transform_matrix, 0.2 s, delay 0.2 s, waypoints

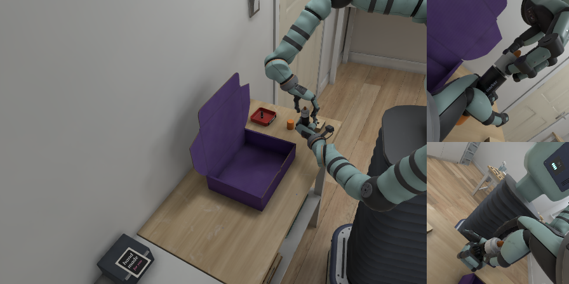R 404 -127 962, -7 1 -100, -97 25 7, 39, tips 13 14 104, 17 65 106, 4 66 105. L 398 -179 899, -8 -100 4, -99 9 6, 1, tips 5 -16 104, 16 -30 61, 5 -29 60. Base. Camera 345 846 1723, 30 -67 -67, -95 -30 -12
right matrix: -0.248 -0.967 -0.066 0.404 -0.969 0.248 0.010 -0.127 0.006 0.067 -0.998 0.962; gripper: 0.039; thumb: 0.013 0.014 0.104; index: 0.017 0.065 0.106; middle: 0.004 0.066 0.105
left matrix: 0.065 -0.994 -0.084 0.398 0.035 0.087 -0.996 -0.179 0.997 0.062 0.040 0.899; gripper: 0.001; thumb: 0.005 -0.016 0.104; index: 0.016 -0.030 0.061; middle: 0.005 -0.029 0.060
base: 0.000 0.000 0.000

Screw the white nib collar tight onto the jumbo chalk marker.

right matrix: 0.541 -0.838 -0.068 0.403 -0.840 -0.543 0.007 -0.126 -0.043 0.053 -0.998 0.962; thumb: 0.012 0.014 0.104; index: 0.018 0.065 0.106; middle: 0.003 0.066 0.105
left matrix: 0.065 -0.994 -0.084 0.397 0.033 0.086 -0.996 -0.179 0.997 0.062 0.039 0.900; gripper: 0.003; thumb: 0.005 -0.017 0.104; index: 0.017 -0.032 0.056; middle: 0.005 -0.032 0.053
